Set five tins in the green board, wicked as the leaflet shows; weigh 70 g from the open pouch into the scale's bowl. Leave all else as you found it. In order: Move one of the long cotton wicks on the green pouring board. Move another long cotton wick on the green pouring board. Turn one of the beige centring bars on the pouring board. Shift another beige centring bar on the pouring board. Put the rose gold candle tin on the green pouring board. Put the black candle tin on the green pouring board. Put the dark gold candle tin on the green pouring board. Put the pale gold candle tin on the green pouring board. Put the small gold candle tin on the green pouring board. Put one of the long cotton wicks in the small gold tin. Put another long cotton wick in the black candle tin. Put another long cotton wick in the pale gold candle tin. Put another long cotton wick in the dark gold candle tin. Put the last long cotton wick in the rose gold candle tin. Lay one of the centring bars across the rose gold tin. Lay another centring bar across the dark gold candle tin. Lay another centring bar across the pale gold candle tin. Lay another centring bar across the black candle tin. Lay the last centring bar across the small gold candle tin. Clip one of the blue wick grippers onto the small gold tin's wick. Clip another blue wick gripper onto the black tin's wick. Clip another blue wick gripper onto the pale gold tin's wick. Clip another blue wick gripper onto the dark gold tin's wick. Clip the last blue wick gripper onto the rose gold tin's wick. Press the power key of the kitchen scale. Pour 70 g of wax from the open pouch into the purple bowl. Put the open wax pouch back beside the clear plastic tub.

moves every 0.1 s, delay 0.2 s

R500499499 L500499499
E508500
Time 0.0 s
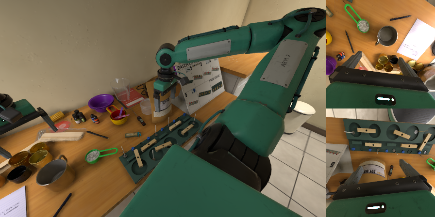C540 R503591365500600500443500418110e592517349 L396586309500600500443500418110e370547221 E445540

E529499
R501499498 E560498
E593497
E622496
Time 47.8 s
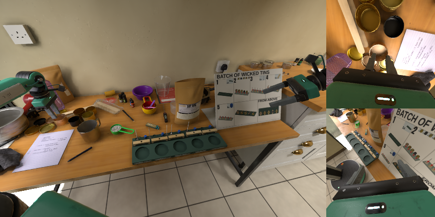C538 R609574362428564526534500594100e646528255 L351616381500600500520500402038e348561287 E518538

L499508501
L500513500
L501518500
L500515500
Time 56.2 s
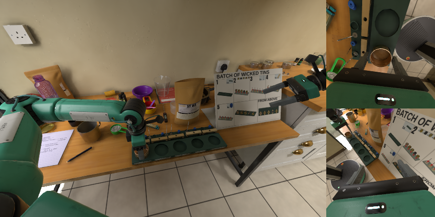C538 R609574362428564526534500594100e645528254 L476618329500600500520500402070e383566332 E518538

L468479515500495500500
L456492521500492500500
L450497523500491500500
L451498523500490500500
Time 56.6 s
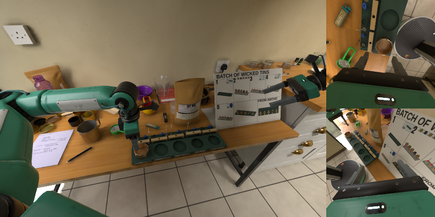C538 R609574362428564526534500594100e645528254 L466606334500600500525500403070e372562323 E518538

L452497524500490501500
L453497524500490501500
L453498522501490501500
L453499521501490500500
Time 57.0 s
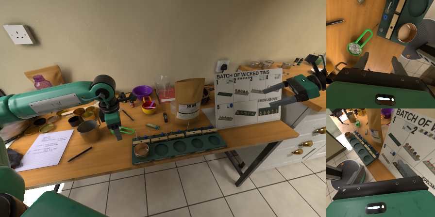C538 R609574362428564526534500594100e646528255 L449605342501600500537499407070e361562311 E518538

L453499522500490500500
L452499524500490500500
L450499524501490501500
L450499524501490501500
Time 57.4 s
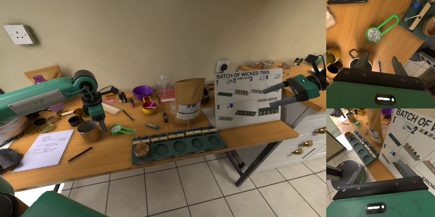C538 R609574362428564526534500594100e646528255 L426605354501600499552499415070e352561296 E518538

L450499524500490501500
L451499524500490500500
L452499524501490500500
L453499524501490501500
